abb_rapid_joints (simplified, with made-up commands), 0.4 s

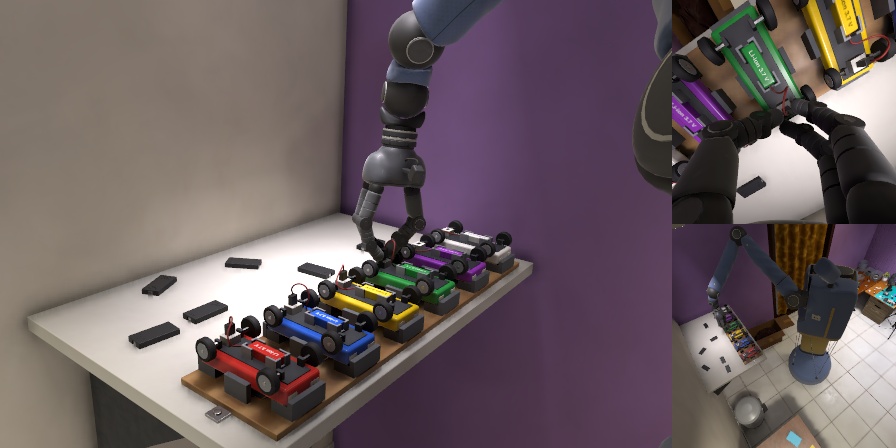R joints 23 134 -71 114 -33 27 76, 233 -841 883, 8 10 -99, 96 27 11, 1, tips 0 -12 173, 15 18 179, -15 5 174. Torso joints 588. Base. Camera 356 109 1231, -4 -95 -31, -100 3 3
MoveAbsJ [22.7,133.7,-71.5,114.3,-33.2,27.3,75.6], v10, fine, tool0;
g_MoveTo 1.0;
Set_thumb [0.0,-12.2,173.4];
Set_index [15.2,18.0,179.4];
Set_middle [-15.2,4.6,173.9];
Set_torso [587.9];
Set_base [0.0,0.0,0.0];

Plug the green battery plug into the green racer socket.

MoveAbsJ [22.3,134.8,-70.6,114.4,-33.0,28.6,72.2], v40, fine, tool0;
g_MoveTo 15.0;
Set_thumb [0.0,-19.3,175.5];
Set_index [15.2,18.3,178.3];
Set_middle [-15.2,17.2,177.2];
Set_base [-0.1,-0.1,0.0];
